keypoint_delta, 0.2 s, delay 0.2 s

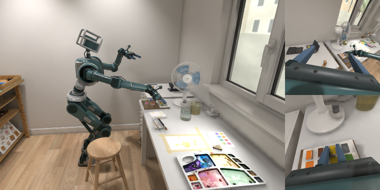R 215 639 1574, 76 64 12, 16 0 -99, 23. L -50 310 1996, 86 24 -45, -46 0 -89, 110. Base. Camera 675, 1 34 94, 100 -2 0

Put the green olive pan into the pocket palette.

R498488500499500507501500495 L500500500 B500500500
